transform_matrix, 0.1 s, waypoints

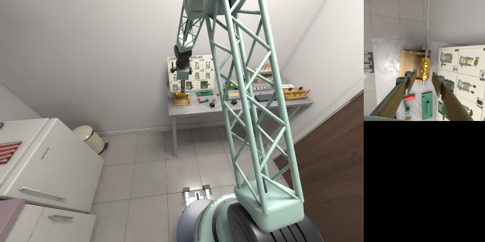R 941 84 112, 27 -4 -96, 95 -12 27, 56. Base. Camera 57 201 741, 64 -8 -76, -12 -99 0
matrix: 0.129 0.954 0.269 0.941 0.992 -0.122 -0.044 0.084 -0.010 0.272 -0.962 0.112; gripper: 0.056
base: 0.000 0.000 0.000

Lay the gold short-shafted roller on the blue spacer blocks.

matrix: 0.095 0.959 0.266 0.944 0.995 -0.092 -0.023 0.095 0.002 0.267 -0.964 0.111
